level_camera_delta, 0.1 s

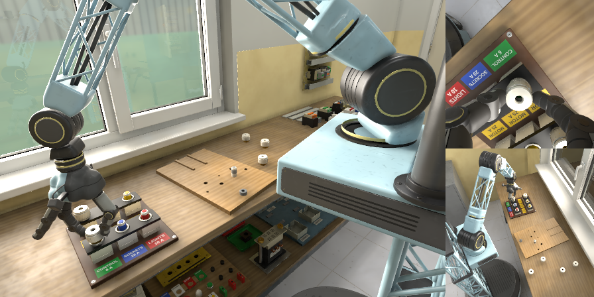R -354 447 536, 1 100 -1, -100 1 4, 34, tips 0 -30 177, 30 120 161, 0 28 179, -30 124 157. Camera 544, -2 41 91, 100 5 0

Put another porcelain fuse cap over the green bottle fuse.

R496501499501553500484t500519494i500502498m500498500r500500500
